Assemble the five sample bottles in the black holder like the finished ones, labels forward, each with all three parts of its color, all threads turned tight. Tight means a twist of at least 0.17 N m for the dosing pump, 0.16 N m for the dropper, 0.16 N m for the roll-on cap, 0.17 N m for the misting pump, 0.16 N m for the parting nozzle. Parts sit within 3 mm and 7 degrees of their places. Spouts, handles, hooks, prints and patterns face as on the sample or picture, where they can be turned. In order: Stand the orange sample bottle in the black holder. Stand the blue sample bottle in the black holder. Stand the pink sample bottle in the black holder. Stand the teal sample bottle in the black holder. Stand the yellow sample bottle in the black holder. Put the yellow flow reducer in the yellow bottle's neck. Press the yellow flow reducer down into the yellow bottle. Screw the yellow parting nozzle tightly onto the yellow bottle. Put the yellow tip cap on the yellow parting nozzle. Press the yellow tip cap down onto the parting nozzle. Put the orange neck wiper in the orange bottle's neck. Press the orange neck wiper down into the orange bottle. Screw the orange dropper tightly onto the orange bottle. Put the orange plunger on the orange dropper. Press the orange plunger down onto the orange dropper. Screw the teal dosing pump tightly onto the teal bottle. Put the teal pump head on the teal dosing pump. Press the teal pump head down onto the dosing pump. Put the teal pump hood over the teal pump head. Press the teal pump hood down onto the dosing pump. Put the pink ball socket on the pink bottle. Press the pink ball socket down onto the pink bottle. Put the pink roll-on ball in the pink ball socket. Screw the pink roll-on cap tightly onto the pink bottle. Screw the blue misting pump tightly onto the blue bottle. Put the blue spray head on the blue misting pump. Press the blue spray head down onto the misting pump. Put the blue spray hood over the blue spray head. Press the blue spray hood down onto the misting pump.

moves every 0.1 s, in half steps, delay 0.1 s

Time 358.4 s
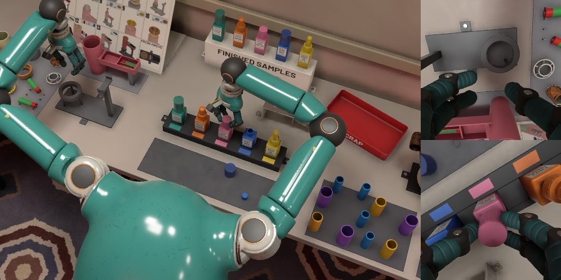C558 R520854497498600502463497593020t500481645i512517646m488518646e581799451 L398837533500600500413500550028t500523646i512478647m488478646e362804473

R496502499499620499500
R497502500500618500500e490478496
R499502501500618500500
R499502501499620499500
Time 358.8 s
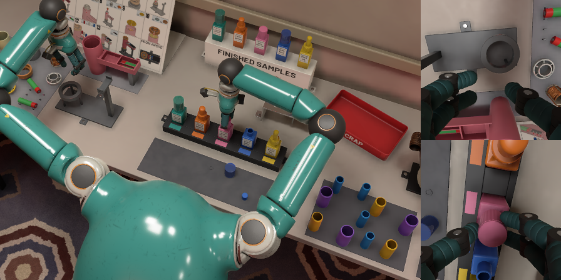C558 R520854497500600503539497592020t500481645i512517646m488518646e579795450 L398837533499600500413500550028t500523646i512478647m488478646e362804473

R497502503499618499500e483478500
R497502503499618499500
R497502503500618500500e483476498
R500502503500616500500
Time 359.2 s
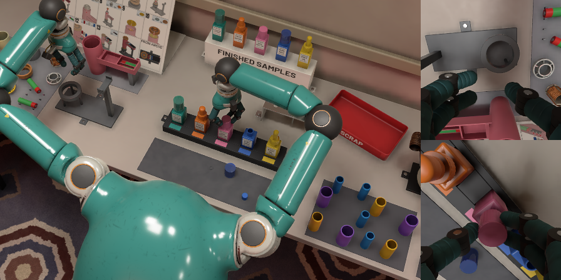C558 R519854497502600502596497529020t500481645i512517646m488518646e576790450 L398837533499600500413500550028t500523646i512478647m488478646e362804473

R500502503499608499500t500511496i500490497m500492498
R500502503499580499500t500504499i500497499m500497499e487484499
R501502501500550500500t500499500i500501500m500501500
R500502500500524500500t500498500i500502500m500502500
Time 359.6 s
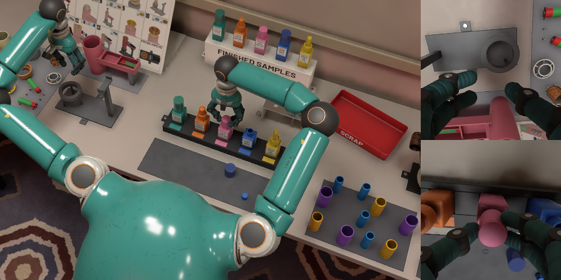C558 R520854498503600500595497469022t500480645i512518647m488519646e574787449 L398837533500600500413500550028t500523646i512478647m488478646e362804472

Rt500497500i500503500m500503500
Rt500496500i500504500m500504500
hold
Ri500503500m500501500
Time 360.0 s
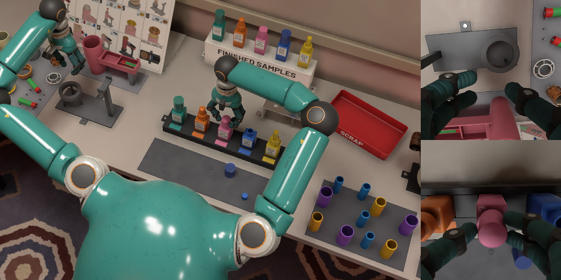C558 R520854498503600500594497466029t500476645i512522647m488523646e574787449 L398837533499600500413500550028t500523646i512478647m488478646e362804472

R500498500500498500500m500501500
R500500500500486500500t500499500i500502500
R500500500500468500500
R500500500501434501500
